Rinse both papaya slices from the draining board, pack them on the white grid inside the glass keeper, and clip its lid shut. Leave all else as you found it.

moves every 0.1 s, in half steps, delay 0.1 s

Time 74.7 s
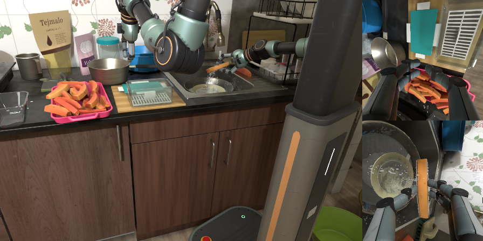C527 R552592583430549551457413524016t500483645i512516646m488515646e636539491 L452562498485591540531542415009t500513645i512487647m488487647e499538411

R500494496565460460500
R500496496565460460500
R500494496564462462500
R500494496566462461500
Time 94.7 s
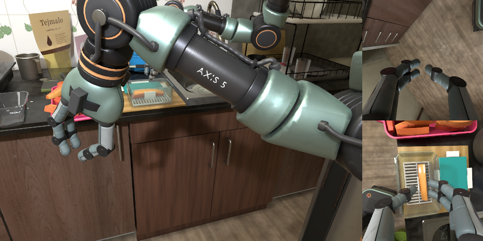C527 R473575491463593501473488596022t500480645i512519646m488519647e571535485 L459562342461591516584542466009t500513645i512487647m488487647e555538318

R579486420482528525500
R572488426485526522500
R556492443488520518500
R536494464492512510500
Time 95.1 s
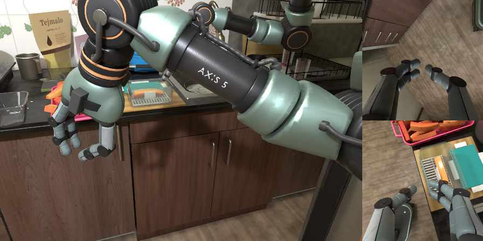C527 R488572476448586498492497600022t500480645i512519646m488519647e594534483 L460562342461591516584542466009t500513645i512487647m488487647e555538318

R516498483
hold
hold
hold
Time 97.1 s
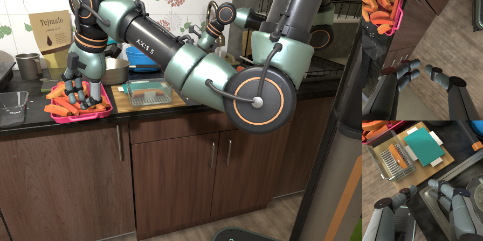C527 R510572513448584513524500597022t500480645i512519646m488519647e616535487 L443562397467591527571542443009t500513645i512487647m488487647e530538344

B519472419
B519472418
B519473419
B518475425
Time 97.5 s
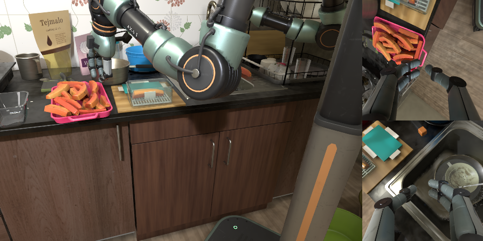C527 R534572542452584525546500589022t500480645i512519646m488519647e631534491 L442562444474591533556542428009t500513645i512487647m488487647e514538372

B516476430
B514479439
B513482447
B511486457
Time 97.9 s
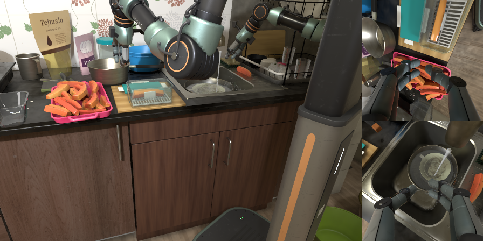C527 R559572560458584534563500578022t500480645i512519646m488519647e645534492 L449562483481591538540542419009t500513645i512487647m488487647e506538399

B508489467
B505493478
B503497490
hold
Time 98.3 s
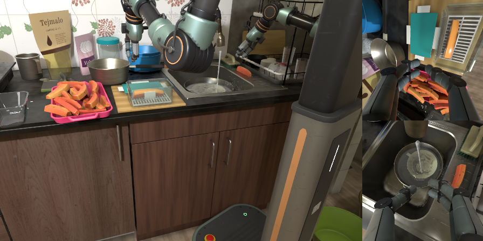C527 R571572567461584537569500572022t500480645i512519646m488519647e652534491 L455562499484591539533542416009t500513645i512487647m488487647e504538413

hold
hold
hold
hold
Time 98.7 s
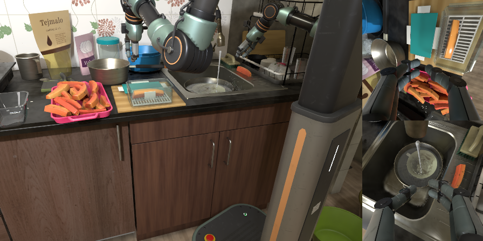C527 R571572567461584538569500572022t500480645i512519646m488519647e652534491 L455562499484591539533542416009t500513645i512487647m488487647e504538414

hold
hold
hold
hold
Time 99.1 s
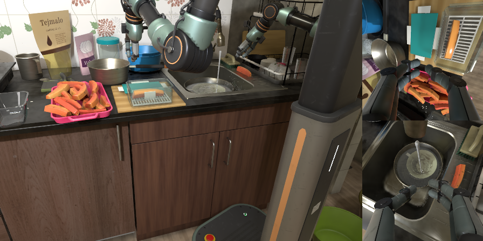C527 R571572567461584538569500572022t500480645i512519646m488519647e651535491 L455562499484591539533542416009t500513645i512487647m488487647e504538414

hold
hold
hold
hold
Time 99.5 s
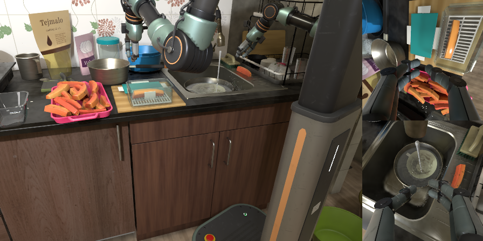C527 R571572567461584538569500572022t500480645i512519646m488519647e652535491 L455562499484591539533542416009t500513645i512487647m488487647e504538414

hold
hold
hold
hold
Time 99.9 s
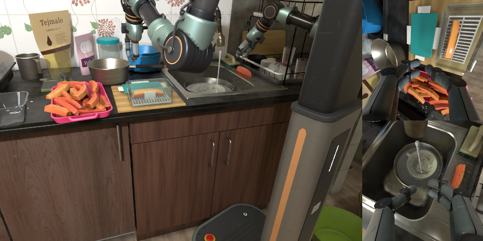C527 R571572567461584538569500572022t500480645i512519646m488519647e652535491 L455562499484591539533542416009t500513645i512487647m488487647e504538414

hold
hold
hold
hold
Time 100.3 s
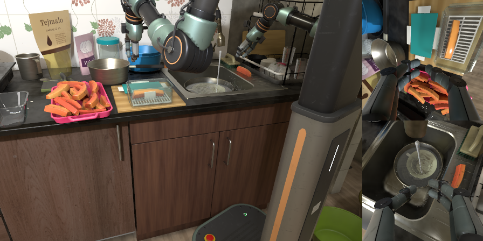C527 R571572567461584538569500572022t500480645i512519646m488519647e652535491 L455562499484591539533542416009t500513645i512487647m488487647e504538414

hold
hold
hold
hold
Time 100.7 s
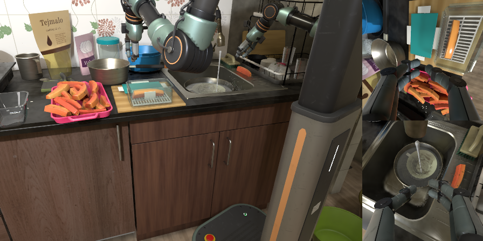C527 R571572567461584538569500572022t500480645i512519646m488519647e652535491 L455562499484591539533542416009t500513645i512487647m488487647e504538414

hold
hold
hold
hold
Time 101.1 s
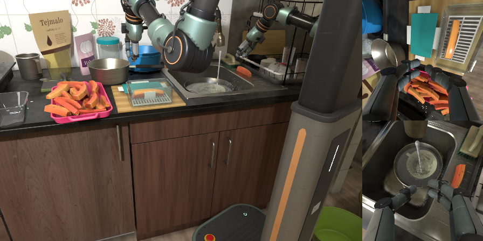C527 R571572567461584538569500572022t500480645i512519646m488519647e652535491 L455562499484591539533542416009t500513645i512487647m488487647e504538414

hold
hold
hold
hold
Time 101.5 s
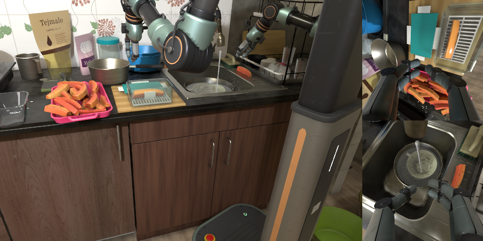C527 R571572567461584538569500572022t500480645i512519646m488519647e652535491 L455562499484591539533542416009t500513645i512487647m488487647e504538414

hold
hold
hold
hold
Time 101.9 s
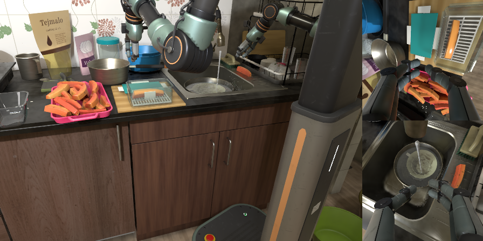C527 R571572567461584538569500572022t500480645i512519646m488519647e652535491 L455562499484591539533542416009t500513645i512487647m488487647e504538414

hold
hold
hold
R507514511502510501500t500496500i500504500m500504500
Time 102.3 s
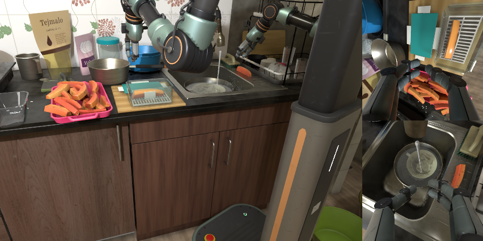C527 R571572567461584538569500572022t500480645i512519646m488519647e652535491 L455562499484591539533542416009t500513645i512487647m488487647e504538414

R514532528505520503500t500488500i500512500m500512500
R520548546507530504500t500480500i500520500m500520500
R525558558507536504500t500481500i500519500m500519500
R528560569502540497500
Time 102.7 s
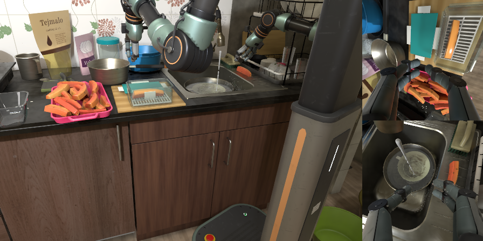C527 R574580574466582546580499560049t500466646i512532646m488532647e650535490 L455562499484591539533542416009t500513645i512487647m488487647e504538414

R530556577495540488500
R527542578484534475500
R526530572477530468500
R519516559478524469500m500501500
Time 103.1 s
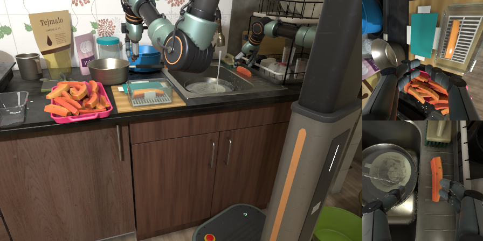C527 R580591590489588547592492538067t500457645i512541646m488541647e640538499 L455562499484591539533542416009t500513645i512487647m488487647e504538414

R515510538483516477500
R509502517491508488500
R504498505496502495500
hold
